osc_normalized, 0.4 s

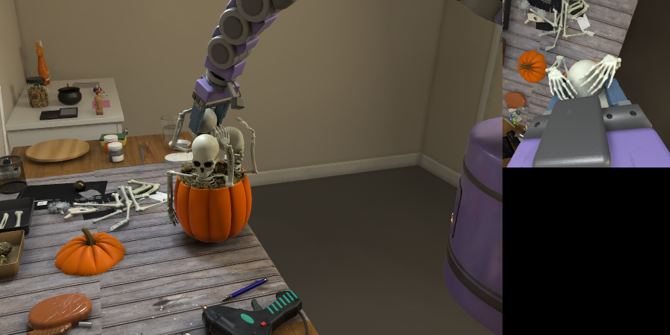R 774 -18 290, 43 -8 -90, -17 -99 1, 61. Base. Camera 35 815 638, 54 -75 -39, -81 -59 1

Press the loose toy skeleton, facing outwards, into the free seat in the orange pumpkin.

[-0.004, -0.002, -0.067, 0.000, 0.000, 0.000, -0.09, 0.000, 0.000, 0.000]
